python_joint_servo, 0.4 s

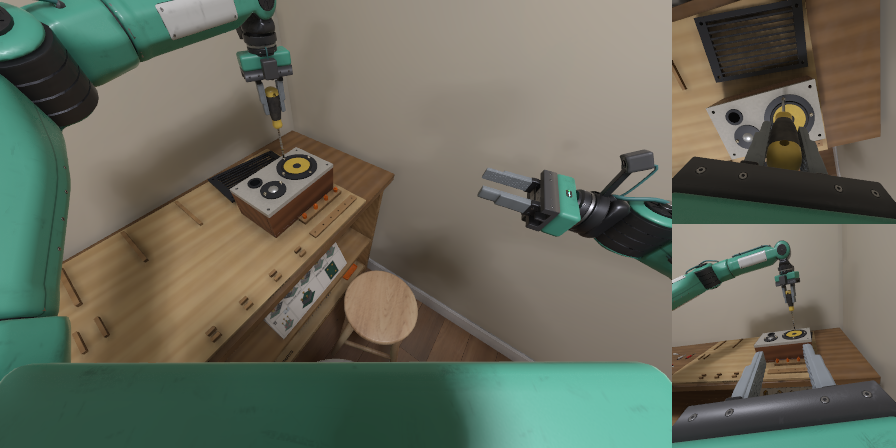R joints 111 101 -117 133 -3 27 86, 448 -283 268, 50 87 0, 87 -50 0, 48. L joints 112 19 -106 57 112 -94 63, 741 159 278, 0 1 -100, 46 -89 0, 33. Torso joints 553. Base. Head 0 50. Camera 130 -2 539, 63 0 -77, 0 -100 0
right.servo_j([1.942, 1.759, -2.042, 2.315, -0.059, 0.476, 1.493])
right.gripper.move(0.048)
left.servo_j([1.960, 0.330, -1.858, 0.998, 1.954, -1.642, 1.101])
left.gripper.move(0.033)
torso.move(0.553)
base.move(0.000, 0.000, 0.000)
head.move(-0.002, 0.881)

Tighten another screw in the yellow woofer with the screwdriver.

right.servo_j([1.942, 1.758, -2.039, 2.315, -0.061, 0.476, 1.498])
left.servo_j([1.934, 0.344, -1.801, 1.006, 1.913, -1.662, 0.178])
left.gripper.move(0.000)
torso.move(0.552)
